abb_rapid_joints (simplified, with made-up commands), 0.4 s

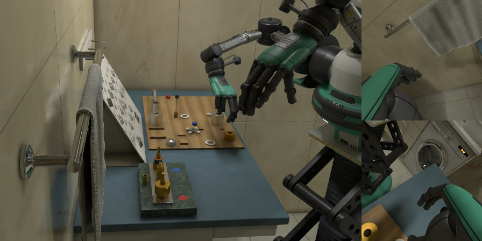R joints 81 109 -79 129 127 -71 -79, 296 -317 132, 1 0 -100, 0 100 0, 56, tips 15 11 124, 24 82 125, 7 82 125, -10 40 66, -21 39 59. L joints 99 40 -46 93 62 -108 37, 560 206 402, 0 0 -100, -100 0 0, 96, tips 15 12 123, 21 -106 124, 4 -106 125, -13 -107 122, -28 -104 102. Torso joints 212. Base. Camera 1053 780 669, -43 -81 -39, -89 45 5
T_ROB_R: MoveAbsJ [81.2,108.9,-78.8,128.7,127.4,-70.6,-78.7], v10, fine, tool0;
T_ROB_R: g_MoveTo 55.6;
T_ROB_R: Set_thumb [15.2,11.3,124.1];
T_ROB_R: Set_index [24.2,81.7,125.3];
T_ROB_R: Set_middle [6.8,82.0,125.0];
T_ROB_R: Set_ring [-9.7,39.8,66.3];
T_ROB_R: Set_little [-21.3,39.2,59.4];
T_ROB_L: MoveAbsJ [99.2,39.8,-45.5,92.6,61.9,-107.9,37.2], v10, fine, tool0;
T_ROB_L: g_MoveTo 96.0;
T_ROB_L: Set_thumb [15.1,12.0,123.1];
T_ROB_L: Set_index [21.1,-105.7,124.2];
T_ROB_L: Set_middle [4.0,-106.2,125.3];
T_ROB_L: Set_ring [-12.5,-106.9,121.5];
T_ROB_L: Set_little [-28.1,-104.4,102.2];
Set_torso [212.2];
Set_base [0.0,0.0,0.0];

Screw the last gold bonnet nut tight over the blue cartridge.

T_ROB_R: MoveAbsJ [78.3,111.0,-82.5,126.2,125.9,-83.4,-104.8], v200, fine, tool0;
T_ROB_R: g_MoveTo 55.4;
T_ROB_R: Set_thumb [15.3,11.2,124.1];
T_ROB_R: Set_index [24.2,81.8,125.3];
T_ROB_R: Set_middle [6.8,82.2,125.0];
T_ROB_R: Set_ring [-9.8,39.7,66.3];
T_ROB_R: Set_little [-21.0,39.2,59.6];
Set_base [0.0,-0.1,0.0];
